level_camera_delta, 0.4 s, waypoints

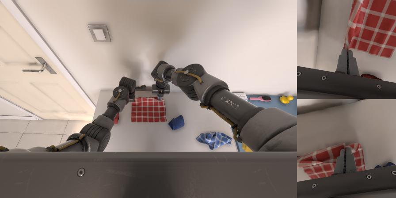R 77 777 463, -1 100 -1, 100 1 0, 2. L -108 769 452, 1 98 18, 1 18 -98, 2. Base. Head 0 60. Camera 1620, 0 87 50, 100 0 0

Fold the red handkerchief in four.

R499502501501500500498 L501502501500500500498 B500500500
